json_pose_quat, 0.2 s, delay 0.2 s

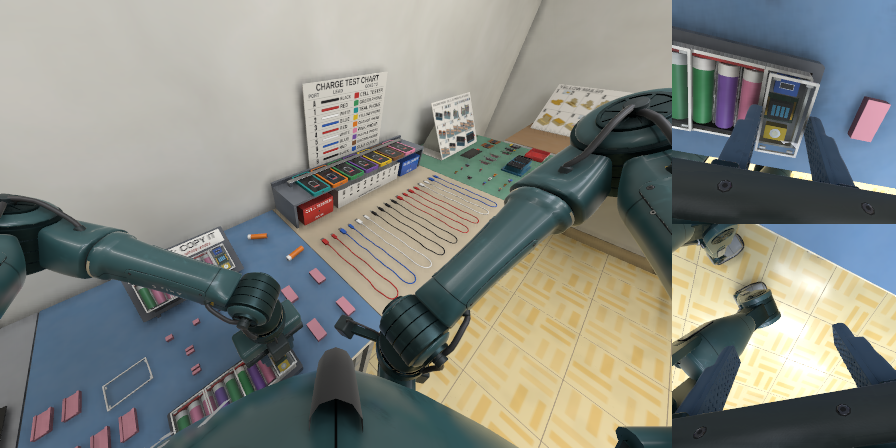R 232 -89 87, 1 1 -100, 98 -22 0, 86. L 290 121 54, 1 1 -100, 64 -77 0, 41. Base. Head 0 41. Camera 113 0 562, 75 0 -66, 0 -100 0
{"right": {"position": [0.232, -0.089, 0.087], "rotation": [0.001, -0.781, -0.625, -0.005], "gripper": 0.086}, "left": {"position": [0.290, 0.121, 0.054], "rotation": [0.002, -0.940, -0.341, -0.004], "gripper": 0.041}, "base": [0.000, 0.000, 0.000], "head": [0.000, 0.721]}

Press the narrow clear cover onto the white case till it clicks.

{"left": {"position": [0.290, 0.122, 0.051], "rotation": [0.001, -0.940, -0.341, -0.004], "gripper": 0.038}, "head": [-0.002, 0.720]}
